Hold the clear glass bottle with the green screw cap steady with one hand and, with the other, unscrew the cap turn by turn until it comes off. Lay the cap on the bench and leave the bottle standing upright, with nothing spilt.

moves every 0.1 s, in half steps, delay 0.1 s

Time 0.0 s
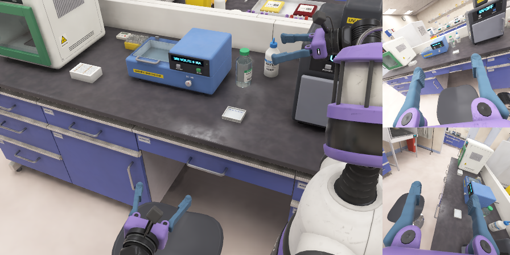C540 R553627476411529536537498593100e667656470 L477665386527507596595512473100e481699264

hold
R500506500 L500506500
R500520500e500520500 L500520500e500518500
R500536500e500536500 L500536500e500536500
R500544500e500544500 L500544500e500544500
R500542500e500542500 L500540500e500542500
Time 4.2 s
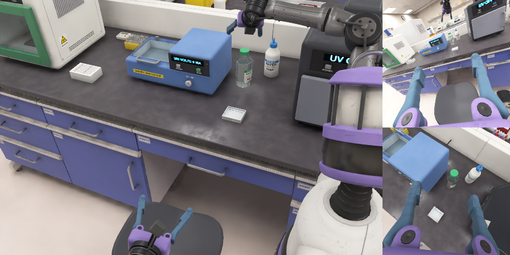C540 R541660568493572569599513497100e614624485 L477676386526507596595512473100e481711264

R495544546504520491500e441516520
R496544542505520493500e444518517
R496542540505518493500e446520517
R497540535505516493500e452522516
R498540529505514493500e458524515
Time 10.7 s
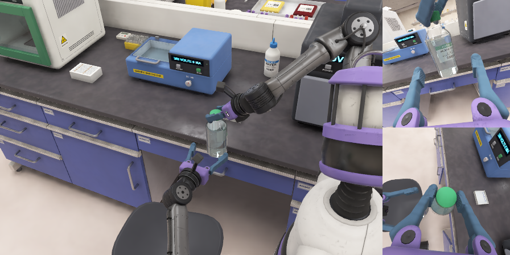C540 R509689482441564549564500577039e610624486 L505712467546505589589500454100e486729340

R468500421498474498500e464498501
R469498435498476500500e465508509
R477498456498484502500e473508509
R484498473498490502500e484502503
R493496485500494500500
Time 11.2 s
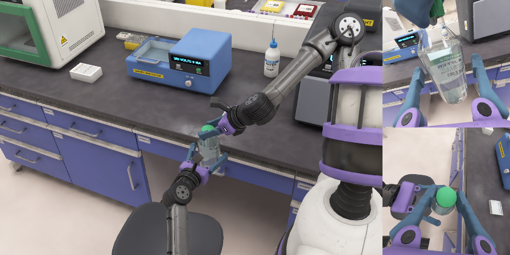C540 R501690465432564536547500588039e600624487 L505712467546505589589500454100e486729340

hold
hold
hold
L500500500500500500466
hold
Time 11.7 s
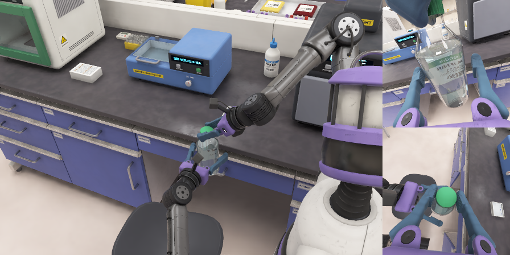C540 R501689464432564535546500589039e599624487 L505712467546505589589500454100e486729340

hold
hold
hold
hold
hold
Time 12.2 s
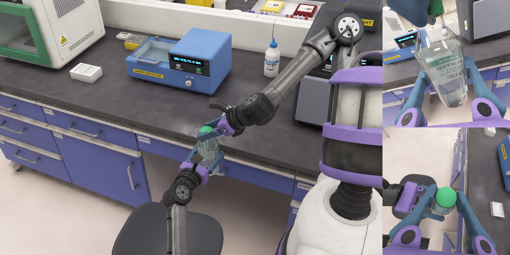C540 R501689464432564535546500589039e599624487 L505712467546505589589500454071e486729340

L502498500500500500495
hold
hold
hold
hold
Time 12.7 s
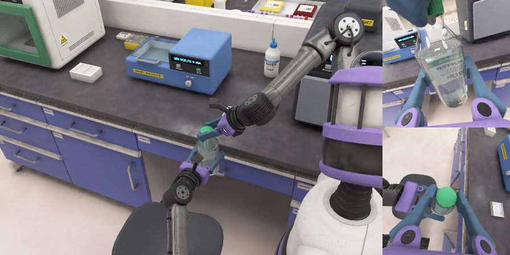C540 R501689464432564535546500589039e599624487 L505712467546505589589500454070e486729340

hold
R500500500500500500519
L500500500
hold
hold
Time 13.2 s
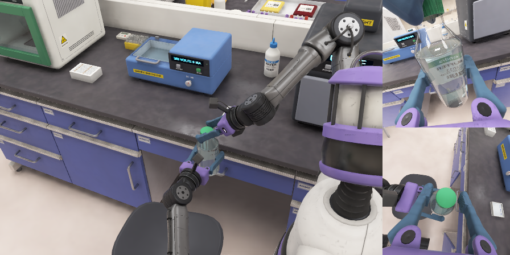C540 R501689464432564535546500589058e599624487 L505712467546505589589500454070e486729340

R500502498498502498500
R500502500495504495500e495506505
R502500500492506489500e494512509
R504502501486508482500
R504502499483512477500e485498497
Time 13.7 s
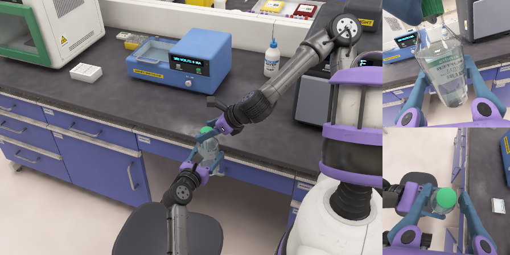C540 R501690464437570534549502587058e598625488 L505712467546505589589500454070e486729340

R502500498480514473500
R502502498478514472500
R504500497478514474500e473500499
R504500497478514474500e470516512
R504502497478514472500
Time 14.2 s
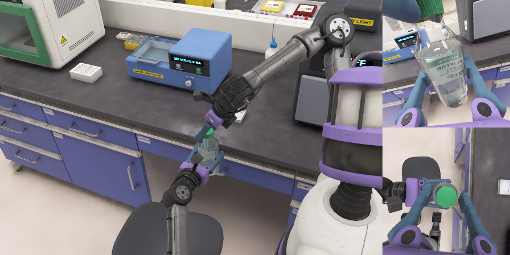C540 R502690463461589525561504579058e593624487 L505712467546505589589500454070e486729340

R504502499478514472500e468510502
R504498497478516474500
R504500497478516474500e465512501
R504500497480514473500e463522507
R504500497483512477500
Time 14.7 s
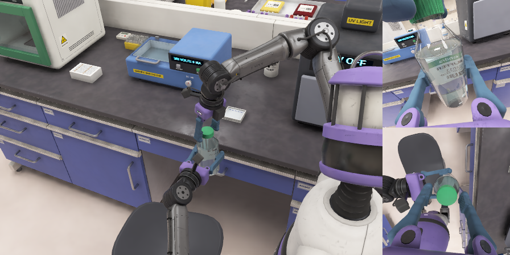C540 R503690463489599508573503569058e584628488 L505712467546505589589500454070e486729340

R502498498489508484500
R502498500492518491500e488504500
R500500500497540496500
R500500500500562500500e498502502
R502500500502580502500e501504504
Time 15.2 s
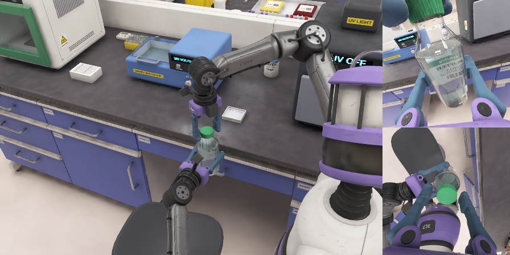C540 R503690463500600500588500548058e578630488 L505712467546505589589500454070e486729340

R502502502500588500500e501506504
R500500500500590500500e500502500
R500498498500592500500e500498498
R500498498500592500500e500500500
R500500500500584500500
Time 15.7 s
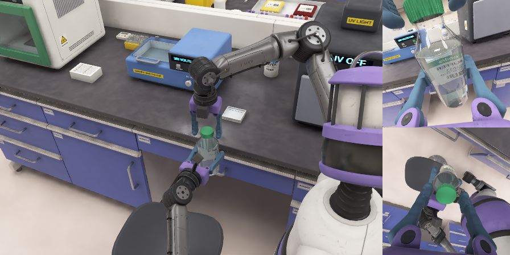C540 R503690463500600500594500465058e579631489 L505712467546505589589500454070e486729340

R500500500500570500500e502488491
R500498500502548500500
R500500500502522500500
hold
hold
